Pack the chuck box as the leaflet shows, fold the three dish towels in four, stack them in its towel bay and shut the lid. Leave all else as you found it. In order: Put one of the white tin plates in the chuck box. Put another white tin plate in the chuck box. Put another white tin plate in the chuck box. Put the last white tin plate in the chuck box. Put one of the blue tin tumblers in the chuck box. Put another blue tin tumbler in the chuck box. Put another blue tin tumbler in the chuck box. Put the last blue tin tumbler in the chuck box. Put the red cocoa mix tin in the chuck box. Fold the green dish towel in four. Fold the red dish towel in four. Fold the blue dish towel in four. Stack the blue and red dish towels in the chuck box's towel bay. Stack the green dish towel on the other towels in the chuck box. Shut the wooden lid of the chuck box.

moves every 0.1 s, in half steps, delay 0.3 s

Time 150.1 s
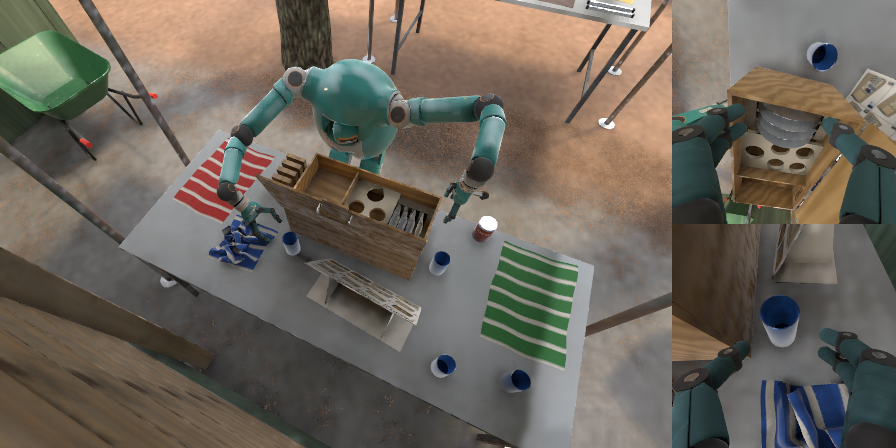C560 R427812420564571470458500409076t500453646i512546647m488546647e392774512 L591763414485598508474504404086t500552646i512449647m488449646e622714480

R528518489
R526520488
R524520488
R526522488
R526520488
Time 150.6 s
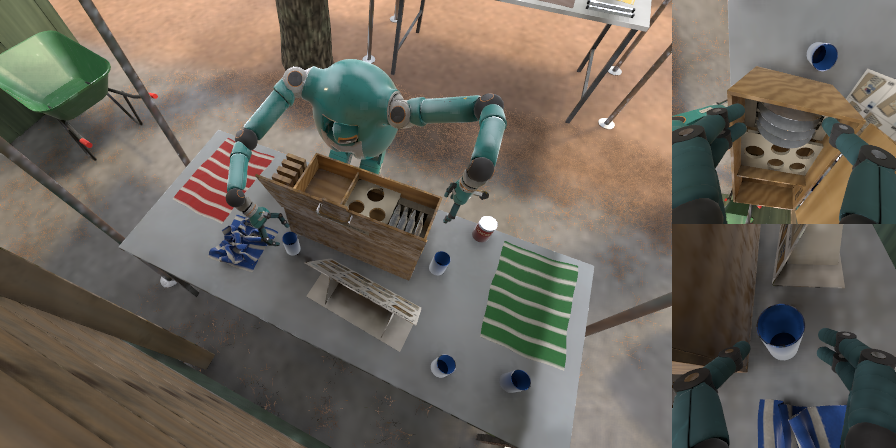C560 R435817417564571471459500409075t500453646i512546647m488546647e397777509 L591763414485598508474504404086t500552646i512449647m488449646e622714480

R524520490
R513512494
R506504499
R500500500
hold
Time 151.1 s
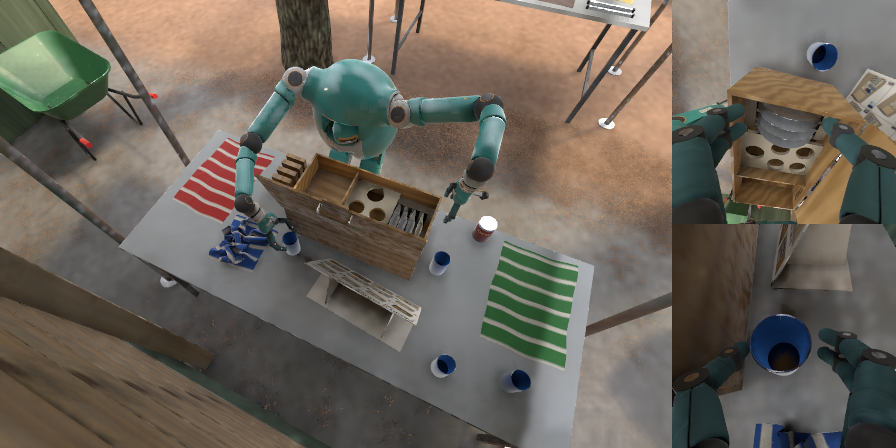C560 R442822414564571471458500409076t500453646i512546647m488546647e401779505 L591763414485598508474504404086t500552646i512449647m488449646e622714480

Rt500504500i500496500m500496500
Rt500505500i500495500m500495500
Ri500495500m500495500
Rt500504500i500495500m500495500
Rt500504500i500495500m500495500
Rt500505500i500495500m500495500
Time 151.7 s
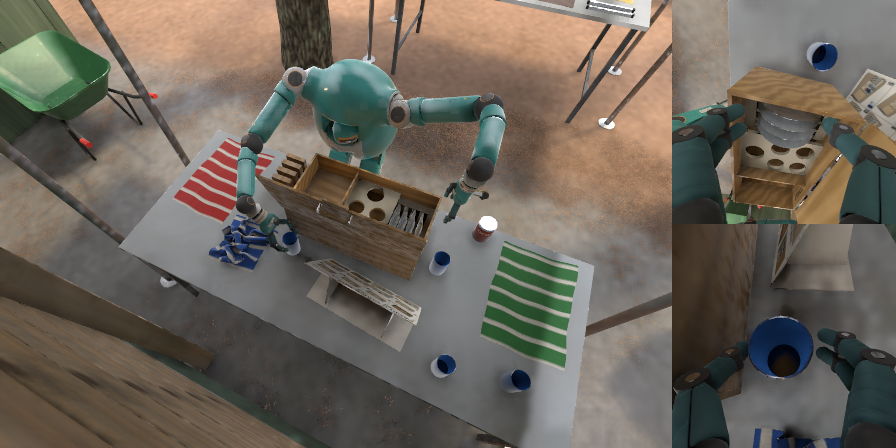C560 R442823414564571471458500409071t500455646i512544646m488544646e402779505 L591763414485598508474504404086t500552646i512449647m488449646e622714480

Rt500505500i500495500m500495500
Rt500501500i500495500m500495500
Rt500499500i500495500m500501500
Rt500505500i500498500m500497500
Rt500513498i500494499m500493499
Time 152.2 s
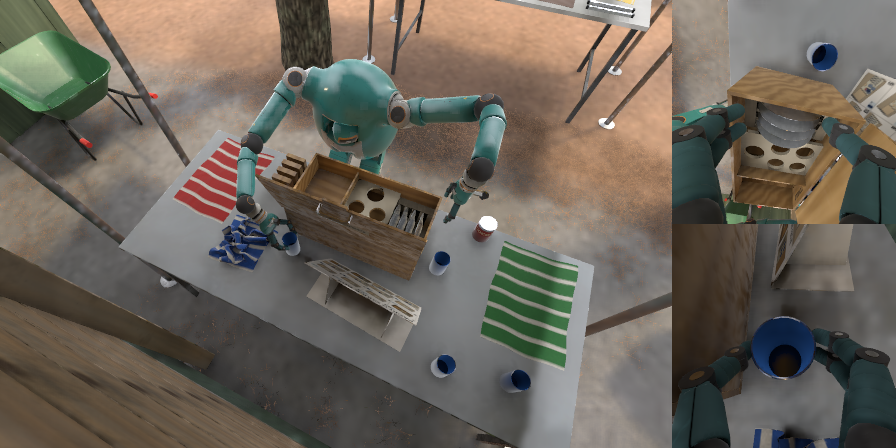C560 R442823414564571471458500409059t500460646i512537647m488537647e402779505 L591763414485598508474504404086t500552646i512449647m488449646e622714480

Rt500520496i500489498m500487498
Rt500519496i500487498m500486498
Rt500519496i500485497m500484497
hold
hold
R498486502
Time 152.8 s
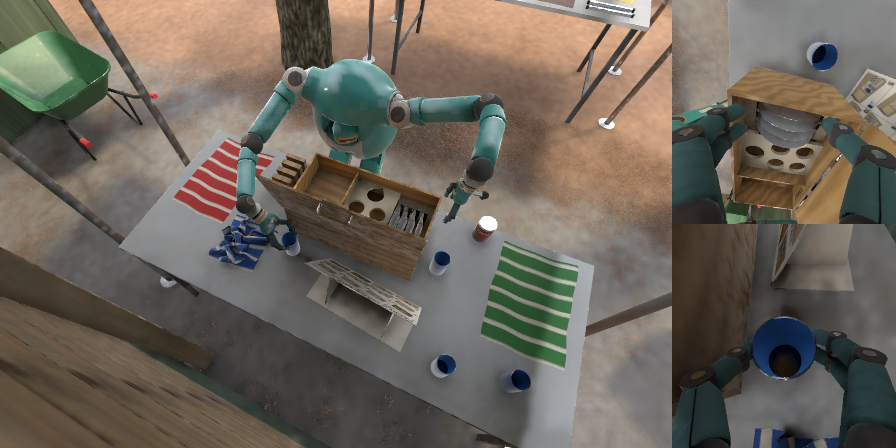C560 R442823414564571471458500409056t500463645i512535647m488536647e402779505 L591763414485598508474504404086t500552646i512449647m488449646e622714480

R496472501500502500500
R493464503
R488466508
R471466513
R455466523e466480522
R442468530
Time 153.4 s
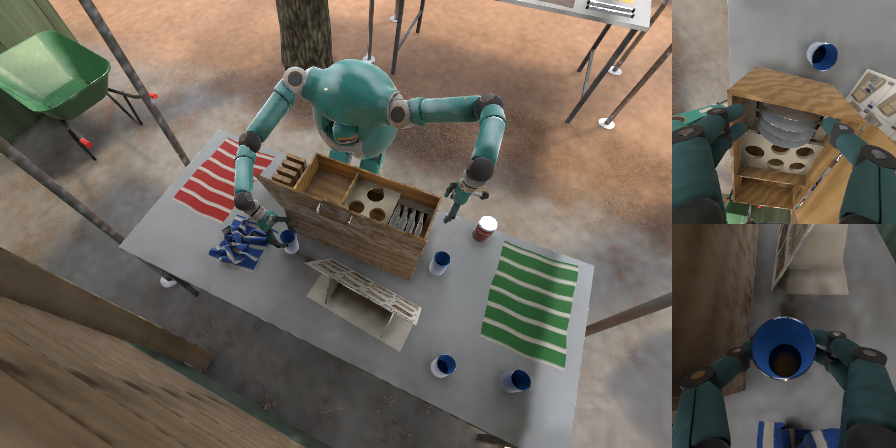C560 R441817414564571470458500409056t500462645i512535646m488536646e400778506 L591763414485598508474504404086t500552646i512449647m488449646e622714480

R435470535
R430472538
R432472541498502500500
R446470551500506500500
R465466561500508500500
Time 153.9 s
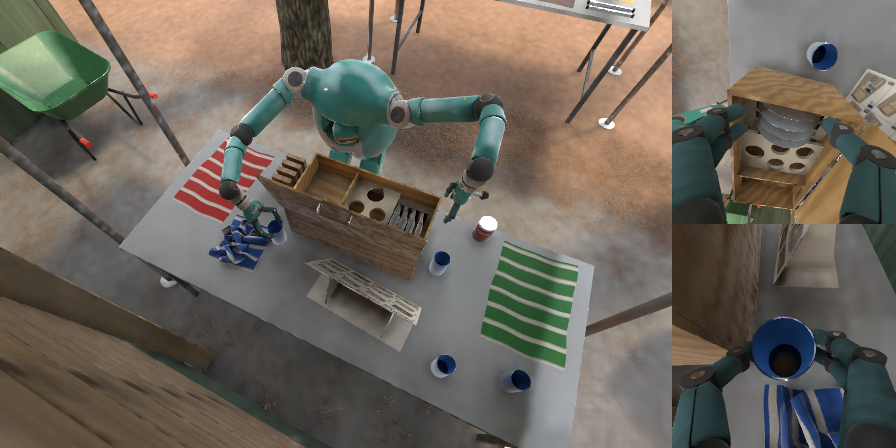C560 R427809421564571470457500410056t500462645i512535646m488536646e391774512 L591763414485598508474504404086t500552646i512449647m488449646e622714480

R486462569500514500500
R505464574500518500500e454484589
R517464576500518498500e460478588
R521464575500518498500e467474585
R523466575500518498500
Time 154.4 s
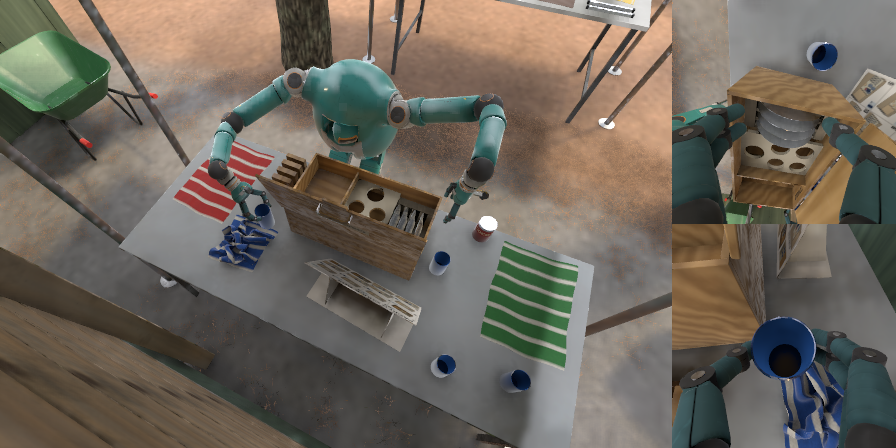C560 R417800437560571464449499414056t500462645i512535646m488536646e380771529 L591763414485598508474504404086t500552646i512449647m488449646e622714480

R522468571500516498500
R515478543500510500500
R505492515
hold
hold
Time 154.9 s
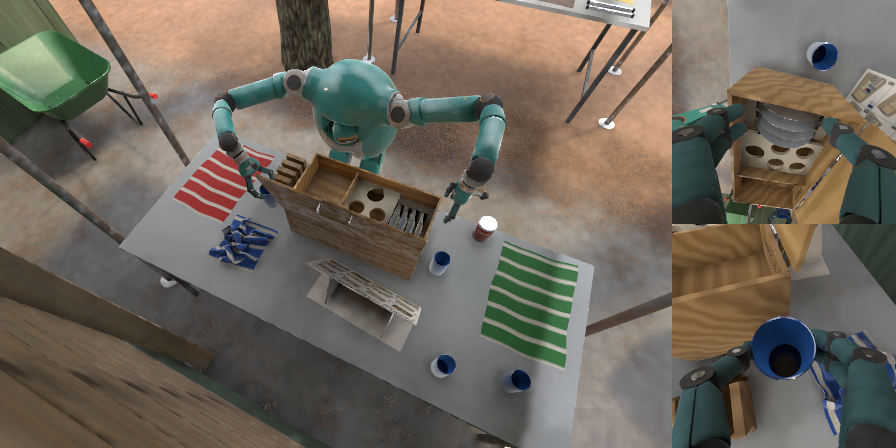C560 R422791456554571454436500424056t500462645i512535646m488536646e371764552 L591763414485598508474504404086t500552646i512449647m488449646e622714480

R500498498 L500496500
R500482500e504498499 L502484502498500502500e501484506
R500460500498500502500e512490500 L501464504e505470509
R500442500496500501500e518478501 L501446504496500501500e511472504
R500440502e520474502 L502444502e517494495
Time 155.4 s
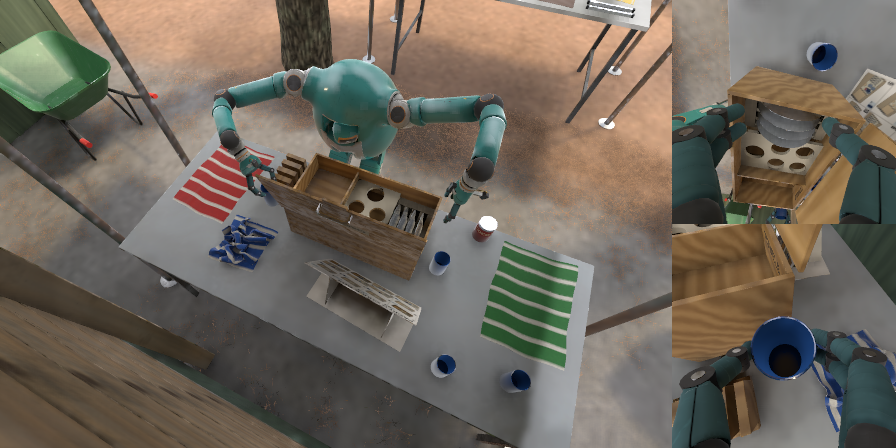C560 R423790457554571454435500424056t500462645i512535646m488536646e370763554 L591763414485598508474504404086t500552646i512449647m488449646e622714480

R500448502500500500500e522476500 L502450500e520520481
R502464500e527482499 L502466498e515544470
R502488498504500499500e533490500 L497484495502500498500e502548466
R500514498e525506496 L499510496507498497500
R498516498e513512498 L495510495
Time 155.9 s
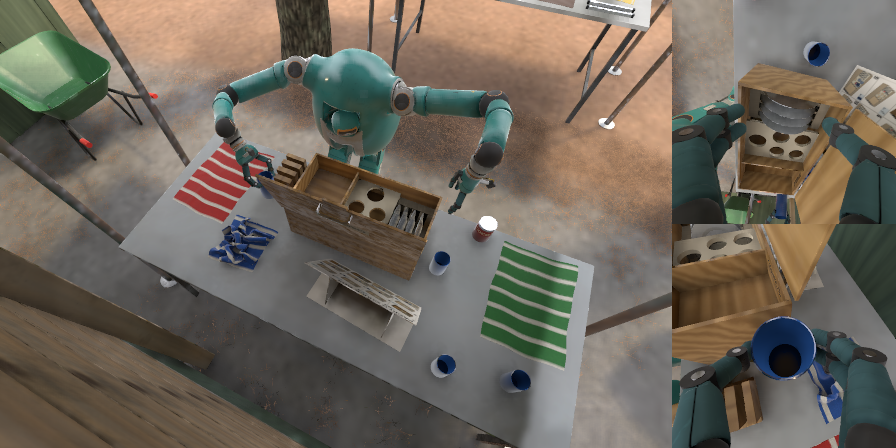C560 R422775457553570452435497424056t500462645i512535646m488536646e375757554 L591748415483598506473501404086t500552646i512449647m488449646e626711480

hold
R498490500
R500492502500500500500
R504488503500502500500
R510458510500508500500
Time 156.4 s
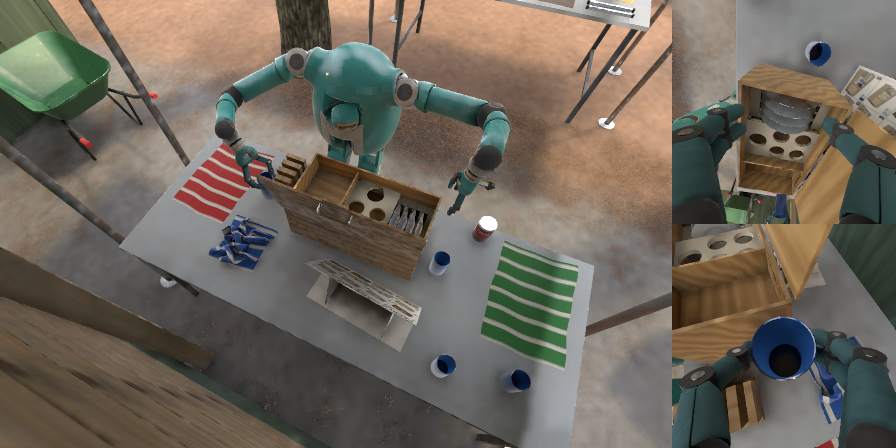C560 R422776457554570454435500424056t500462645i512535646m488536646e380758554 L590749414485598508474504404086t500552646i512449647m488449646e625719474

R521428518500514500500
R533416518500516500500
R547428510500518500500
R564454493500518500500
R579478479500516500500
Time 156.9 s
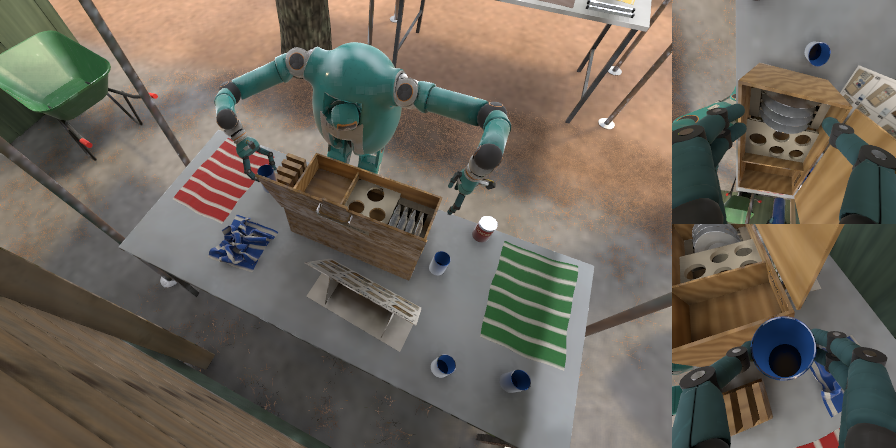C560 R426766459550571450430500428056t500462645i512535646m488536646e378754555 L590749414485598508474504404086t500552646i512449647m488449646e625718474

R586492473500516498500
R588496471500516498500
R588498471500516500500
R586498471500516500500
R586500471498516500500
